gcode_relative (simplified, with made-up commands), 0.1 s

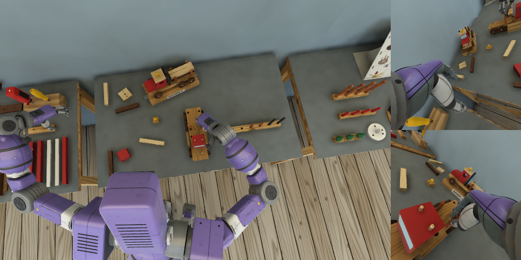R 547 -113 119, 8 7 -99, 68 73 11, 1, tips 15 40 124, 23 56 125, 5 56 125, -10 43 56. L 443 520 237, 0 0 -100, -88 48 0, 67, tips 15 -6 125, 24 -88 126, 6 -88 125, -10 -40 66. Base. Camera 253 -126 1181, 24 4 -97, 15 -99 0

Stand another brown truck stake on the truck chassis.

T1 G91 G1 X0.1 Y-0.2 Z-2.3 A0.0 B0.0 C0.0 S0.0
T2 G91 G1 X0.0 Y0.0 Z0.0 A0.0 B0.0 C0.0 S67.9
